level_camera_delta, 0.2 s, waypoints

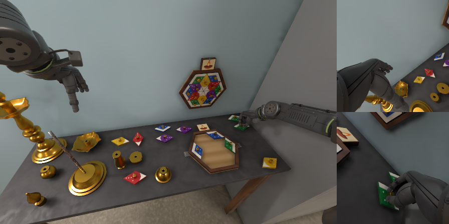R 403 529 515, 0 100 0, -31 1 95, 6, tips 13 30 104, 20 47 105, 5 49 105, -8 34 53, -18 33 47. L -245 212 312, 0 100 -1, 23 -1 -97, 81, tips 13 10 103, 18 -89 104, 3 -90 105, -11 -90 102, -24 -88 86. Base. Camera 555, 0 65 76, 100 0 0

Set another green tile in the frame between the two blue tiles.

R486469495501495500494t501504499i500498499m500498499r500501499l500500500 L500500500 B500500500
